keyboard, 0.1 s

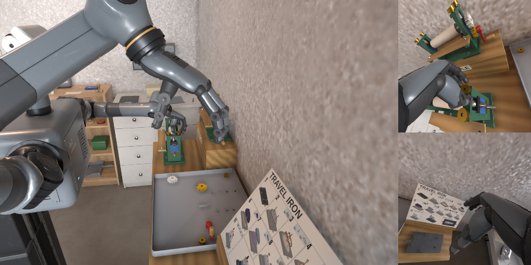R -18 185 406, 0 100 0, 98 0 -21, 96, tips 17 -13 122, 29 106 123, 6 107 125, -18 107 121. L -106 579 1190, 0 100 -1, -79 -1 -62, 30, tips 17 -24 123, 26 -70 124, 6 -70 125, -13 -40 66. Base. Camera 775, 0 44 90, 100 -1 0

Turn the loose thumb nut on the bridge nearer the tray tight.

L> q8 x7 thumb 0 -3 0 index 0 2 0 middle 0 3 0
